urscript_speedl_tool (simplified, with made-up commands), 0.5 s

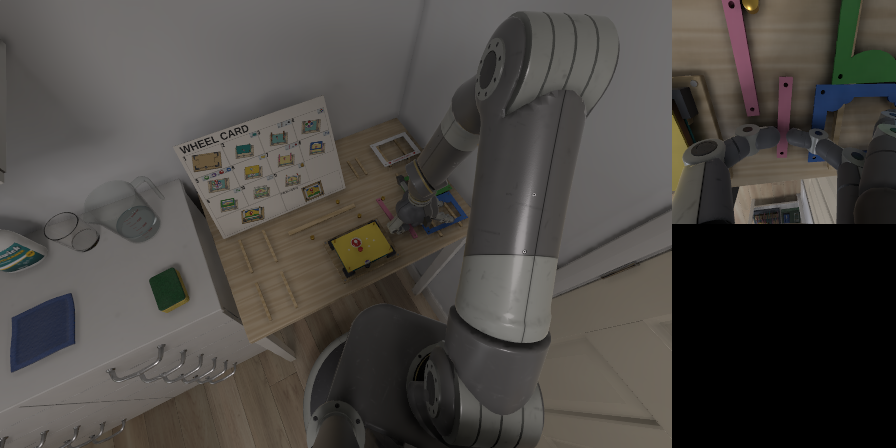R 231 854 442, 8 100 3, 93 -9 36, 7, tips 0 -17 158, 30 120 161, 0 13 160, -30 121 160. Base. Head 20 62. Camera 861, 0 88 47, 100 0 0

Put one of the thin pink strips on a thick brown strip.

speedl(in_tool([0.001, 0.001, -0.033, 0.00, 0.00, 0.00]), a=5)
rq_move(255)
set_thumb([0.000, 0.003, -0.001])
set_index([0.000, -0.005, 0.006])
set_middle([0.000, -0.003, 0.000])
set_ring([0.000, -0.018, 0.012])
set_base([0.000, 0.000, 0.000])
set_head([0.00, 0.00])
